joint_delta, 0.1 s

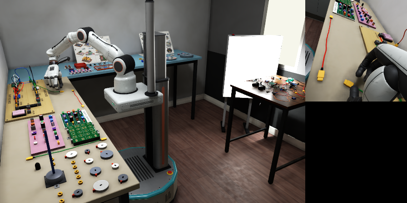R joints 57 55 65 -117 -110 88, 439 -428 874, -11 9 -99, 42 91 4, 14, tips 24 42 155, 25 91 157, 9 62 106, -14 57 94, -30 55 84. Torso joints 529. Base. Camera 606 1499 1516, -41 -82 -39, -89 45 -2

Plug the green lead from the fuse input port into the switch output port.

R501510510489523475500t500500500i500500500m500500499r500501499l500500499 B500500500
